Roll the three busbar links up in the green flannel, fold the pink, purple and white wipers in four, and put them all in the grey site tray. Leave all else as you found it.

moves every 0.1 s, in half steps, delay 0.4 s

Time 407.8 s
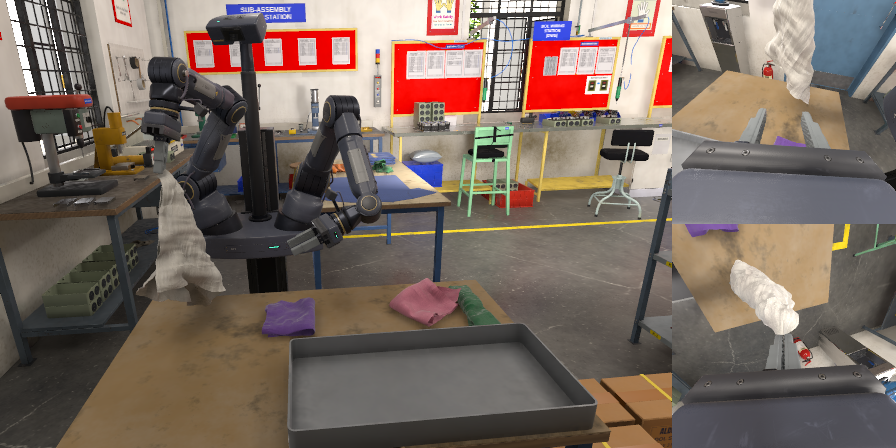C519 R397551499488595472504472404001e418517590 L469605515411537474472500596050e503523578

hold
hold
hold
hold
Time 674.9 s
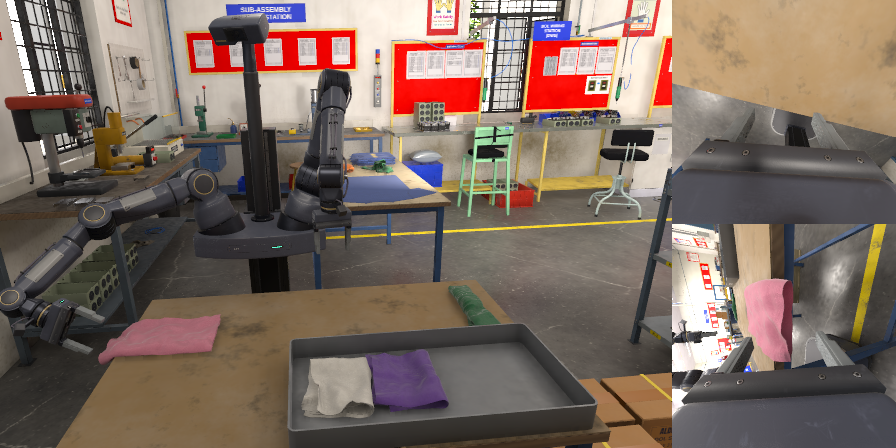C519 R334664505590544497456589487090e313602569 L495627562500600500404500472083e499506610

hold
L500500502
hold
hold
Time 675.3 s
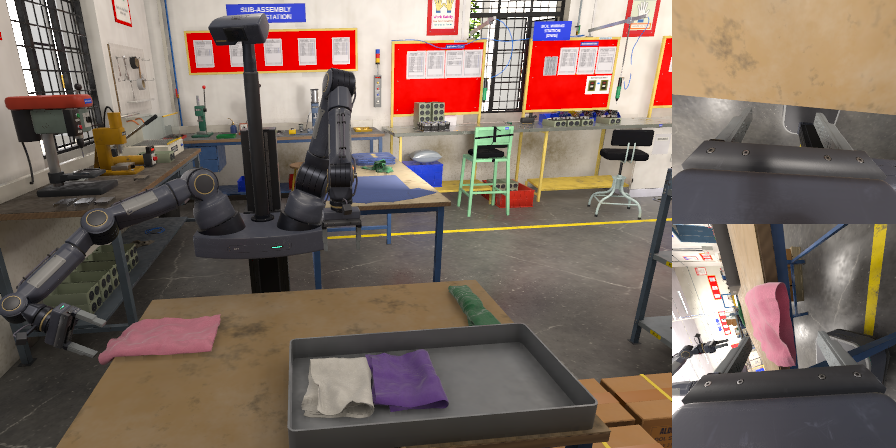C519 R336666504591541497459591500095e315605567 L502628567500600500401500488090e502505614

hold
hold
L500500502
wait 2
R507504502
R511510503
R519516504
R524516505
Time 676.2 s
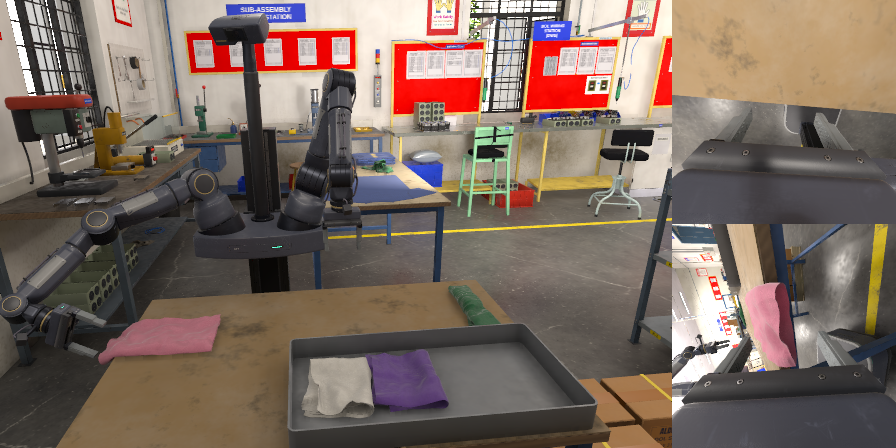C519 R336666504591541497459591501095e315605567 L503628568500600500401500489090e502505613

R528514504
R530506503
R534502504
R540500505
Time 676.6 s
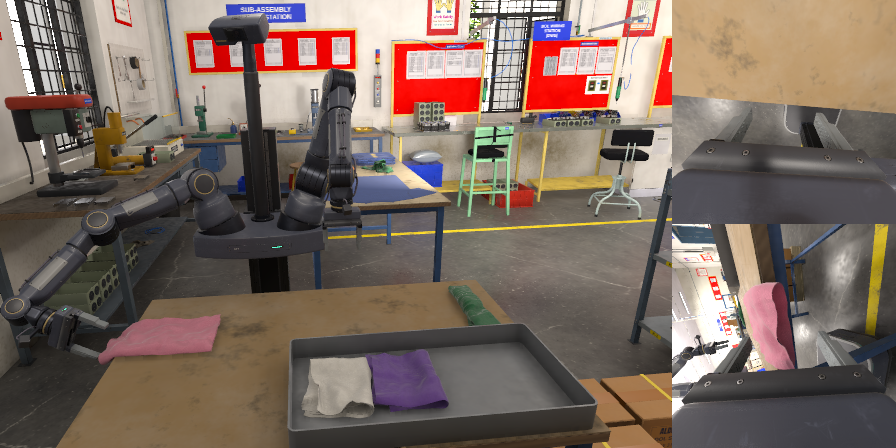C519 R338668504591541497459591501095e315606567 L503628568500600500401500489090e502505613

R544498504
R548496503e491490506
R546498501e494496508
R542498502
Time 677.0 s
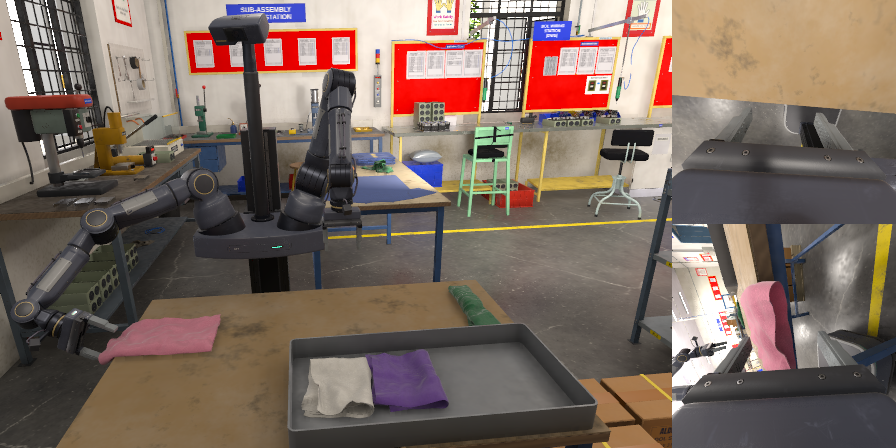C519 R343670505591541497459591501095e314604568 L503628568500600500401500489090e502505613

R533498502
R525496502
R513496501
R506492501
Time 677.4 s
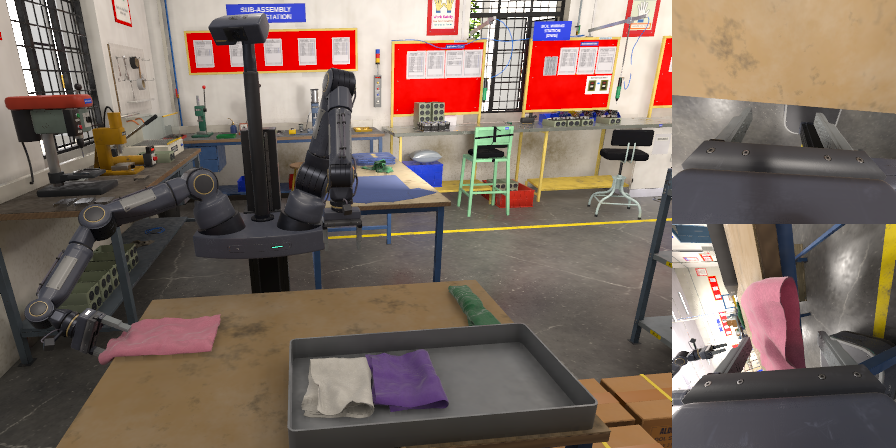C519 R352670505591541497459591501095e312602570 L503628568500600500401500489090e502505613

R500488502
R500482502
R497482503
R494484501
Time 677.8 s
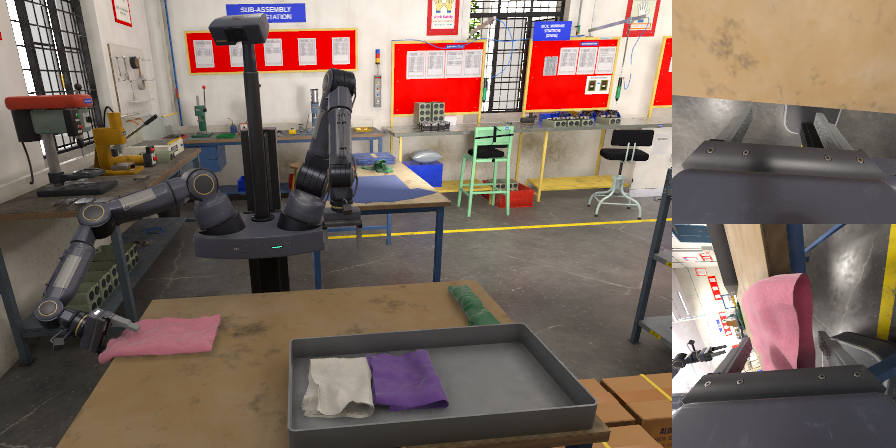C519 R359670505591541497459591501095e311601570 L503628568500600500401500489090e502505613

R490486502
R488486501
R488484501
R490482502
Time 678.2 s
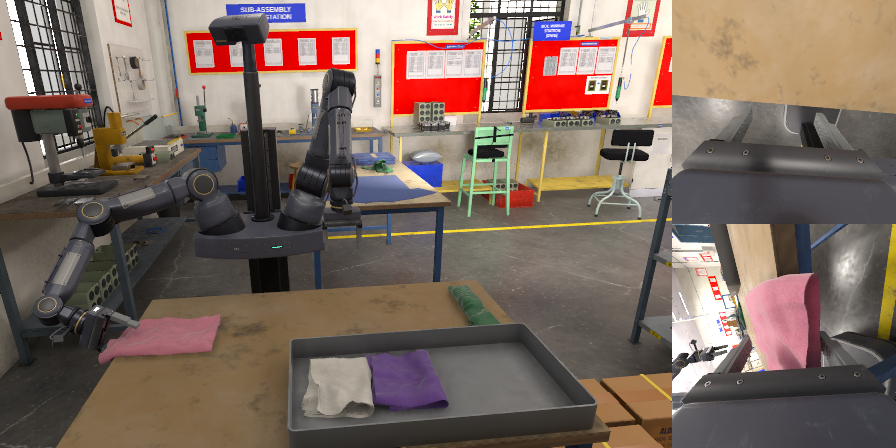C519 R358668505591541497459591501095e310599571 L503628568500600500401500489090e502505613

R495480503
R497480503
R499480502
R500478502
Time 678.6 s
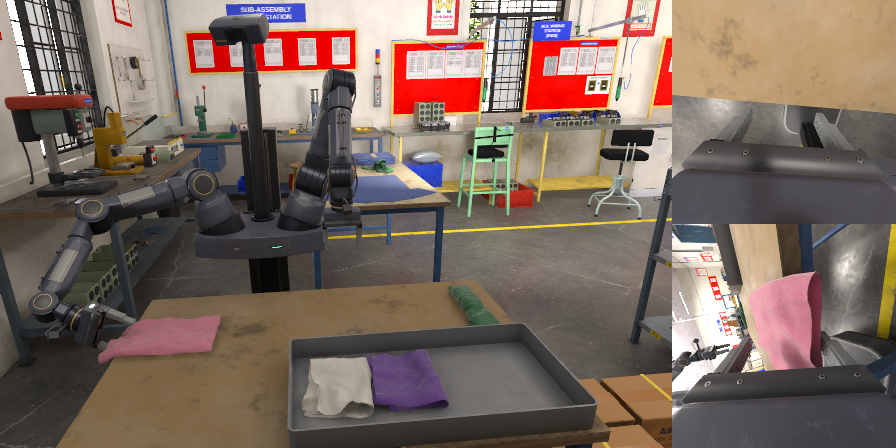C519 R356665505591541497459591501095e310597571 L503628568500600500401500489090e502505613

R500482502
R500486502
hold
hold
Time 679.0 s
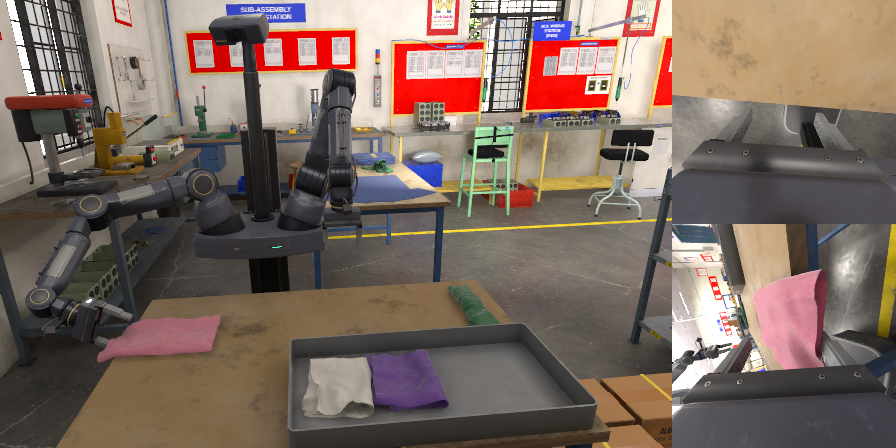C519 R355662505591541497459591501095e309594572 L503628568500600500401500489090e502505613

hold
R500498502500500500487
hold
hold
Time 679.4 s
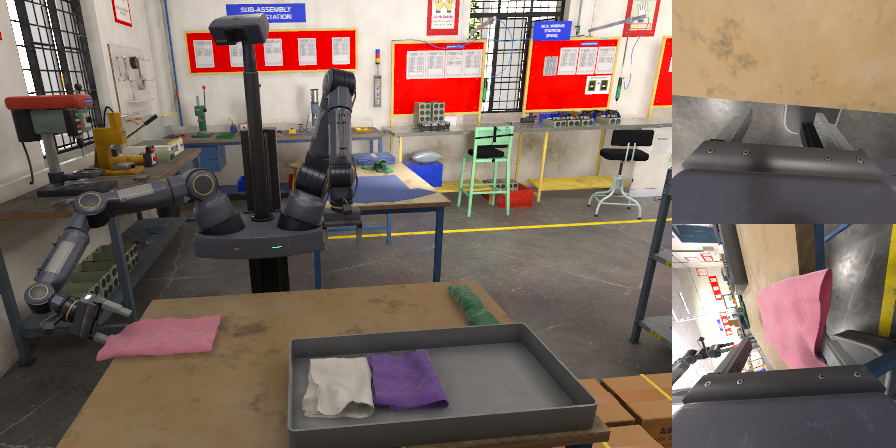C519 R355659505591541497459591501095e308592573 L503628568500600500401500489090e502505613

hold
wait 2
R500500502500500500487
hold
R498502500500500500487
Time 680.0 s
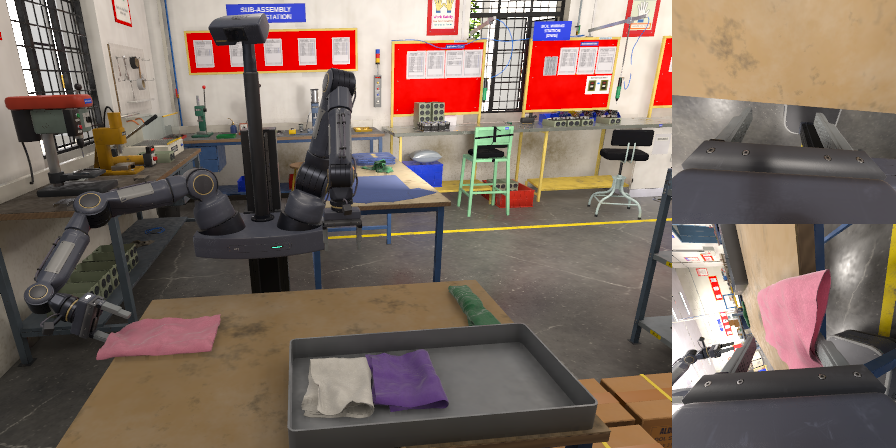C519 R355659505591541497459591501082e308593573 L503628568500600500401500489090e502505613

R498502500
R497506503500500500487
R497506503
R497508503500500500487
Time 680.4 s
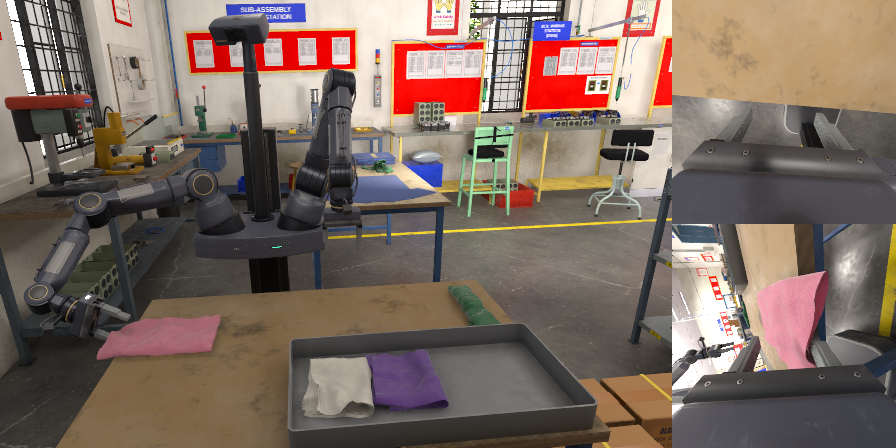C519 R354659505591541497460591501062e308593572 L503628568500600500401500489090e502505613

R496508501
R494508501498500500487
R494508501
R495508503500500500490
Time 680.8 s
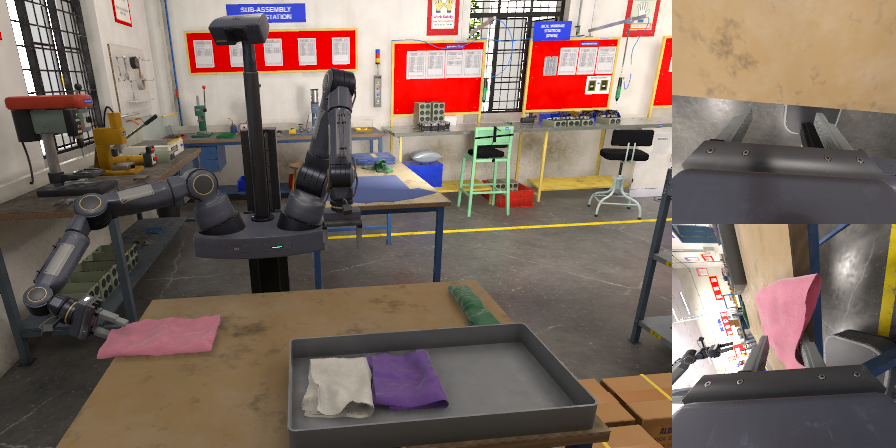C519 R353660505591540497460591502036e309594572 L503628568500600500401500489090e502505613

R495508503
R496506501500500500495
R496506501
R496504501
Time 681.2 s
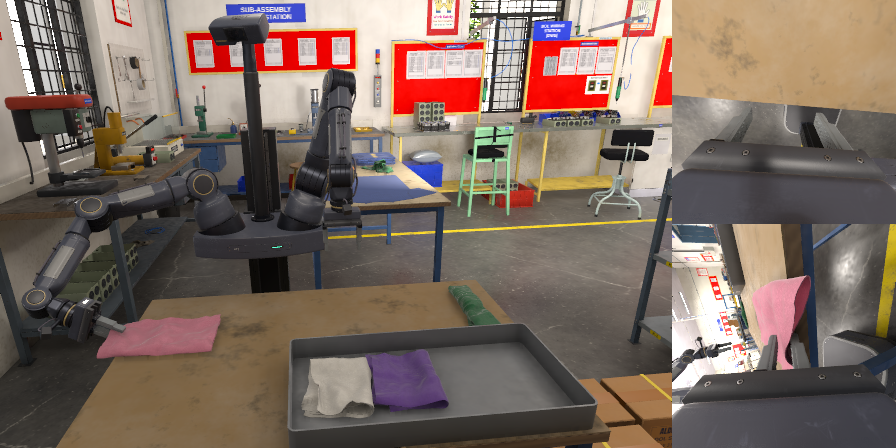C519 R352663505591540497460591501011e309596572 L503628568500600500401500489090e502505613

R497502503
R499500502
hold
hold
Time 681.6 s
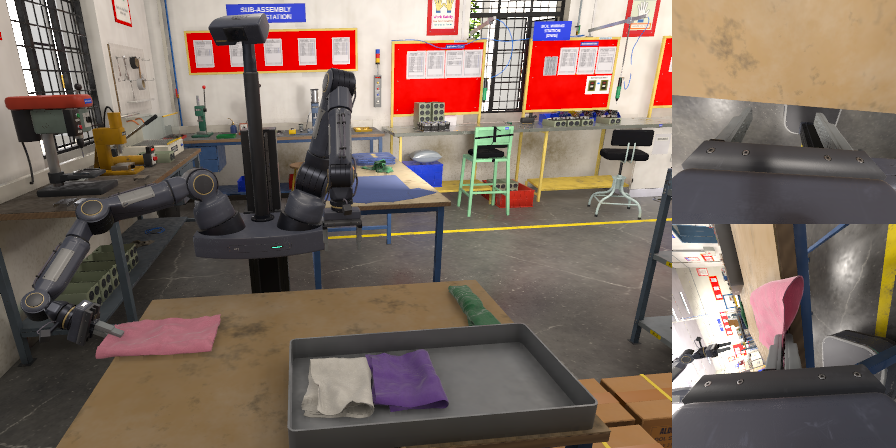C519 R351664505591540497460592501002e310597571 L503628568500600500401500489090e502505613

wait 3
R504488501500500502500
R507478502499500504500
R511462503498500509500
R515452504498500511500
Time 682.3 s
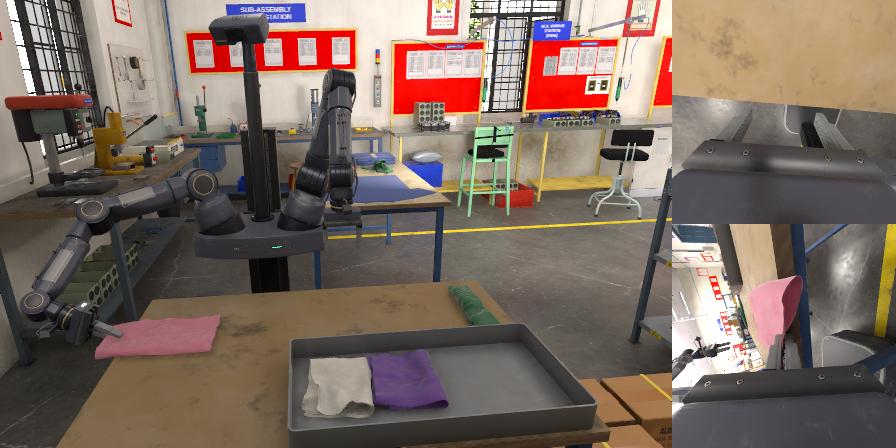C519 R350665505591540497460592501002e310598571 L503628568500600500401500489090e502505613

R519442504498500511500
R521442503498500511500
R521446503499500513500
R523448503497500515500
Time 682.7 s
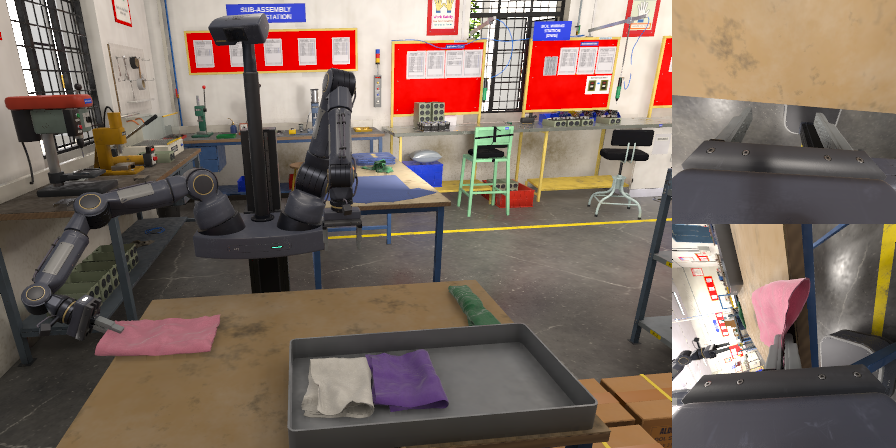C519 R352660505590544497456590501002e308593572 L503628568500600500401500489090e502505613

R527448500498500517500
R529448499498500519500e508436506
R532446496497500521500e513434503
R530448497496500519500e519432502
